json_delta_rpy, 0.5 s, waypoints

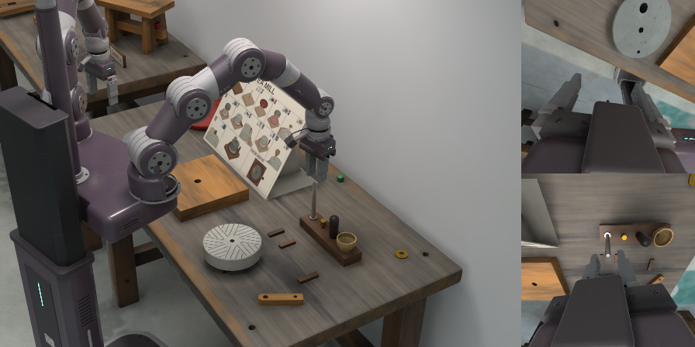R 496 -352 185, 1 -1 -100, -9 -100 1, 34. L 298 356 244, 0 0 -100, 0 -100 0, 94. Base. Camera -929 -1516 1395, 60 58 -55, 70 -72 0

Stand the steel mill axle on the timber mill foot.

{"right": {"position": {"x": -1.3, "y": 1.9, "z": -61.4}, "rotation": {"roll": 0.4, "pitch": 0.4, "yaw": 0.0}}, "left": {"position": {"x": -0.3, "y": -0.1, "z": 0.3}}}
